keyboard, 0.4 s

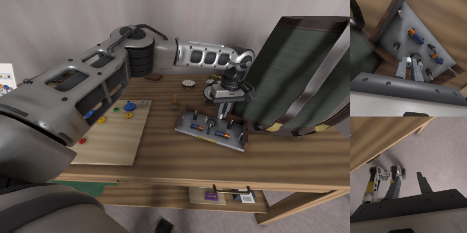R 390 227 41, 0 100 0, 95 0 -31, 44. L 184 318 380, 0 100 -1, -99 0 -12, 13. Base. Head 27 41. Camera 1173, 0 66 76, 100 0 0

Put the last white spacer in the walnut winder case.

L> f2 x4
